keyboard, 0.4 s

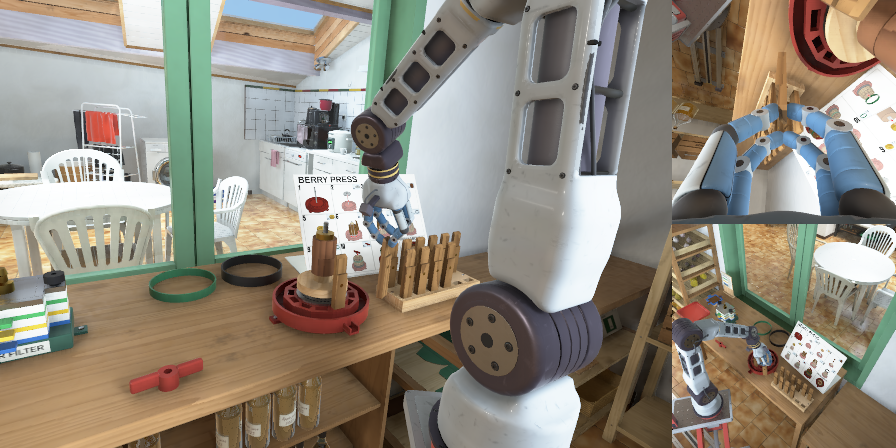R 135 243 789, 23 90 36, -84 0 54, 4, tips 19 -11 146, 18 9 146, -18 4 146, -18 -7 146. Camera 437, 2 28 96, 100 -7 0

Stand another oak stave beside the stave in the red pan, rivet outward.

> a50 f1 s15 q4 x4
